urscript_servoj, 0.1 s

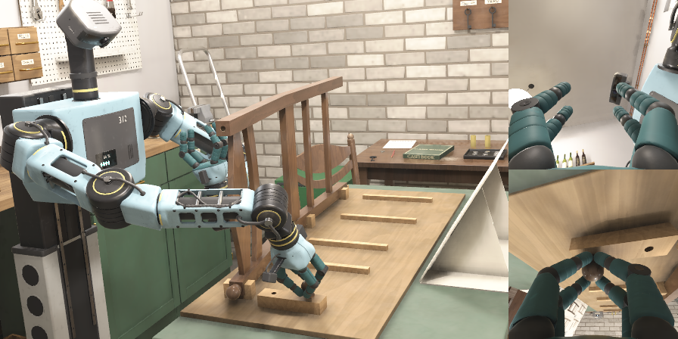R joints 69 14 -60 39 83 -74 -153, 647 -95 66, 10 47 -88, -98 20 0, 1, tips 19 -8 130, 19 9 130, -19 10 130, -19 -11 130. L joints 45 43 -87 111 -145 -107 -76, 286 131 339, -23 0 97, -97 0 -23, 58, tips 19 37 131, 19 -37 131, -19 -37 131, -19 36 131. Torso joints 710. Base. Camera 1145 -1268 599, -44 87 -22, 90 44 -7
servoj([1.2025, 0.2454, -1.0435, 0.6816, 1.4552, -1.2924, -2.6672]) # right
rq_move(253) # right
set_thumb([0.019, -0.008, 0.130]) # right
set_index([0.019, 0.009, 0.130]) # right
set_middle([-0.019, 0.010, 0.130]) # right
set_ring([-0.019, -0.011, 0.130]) # right
servoj([0.7873, 0.7516, -1.5260, 1.9425, -2.5295, -1.8701, -1.3291]) # left
rq_move(124) # left
set_thumb([0.019, 0.037, 0.131]) # left
set_index([0.019, -0.037, 0.131]) # left
set_middle([-0.019, -0.037, 0.131]) # left
set_ring([-0.019, 0.036, 0.131]) # left
set_torso([0.710])
set_base([0.000, 0.000, 0.0000])

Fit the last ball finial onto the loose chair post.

servoj([1.2240, 0.2714, -1.0353, 0.7393, 1.4544, -1.3300, -2.6247]) # right
rq_move(255) # right
set_thumb([0.019, -0.004, 0.129]) # right
set_index([0.019, 0.001, 0.127]) # right
set_middle([-0.019, 0.001, 0.127]) # right
set_ring([-0.019, -0.001, 0.126]) # right
rq_move(122) # left
set_thumb([0.019, 0.038, 0.130]) # left
set_ring([-0.019, 0.037, 0.131]) # left
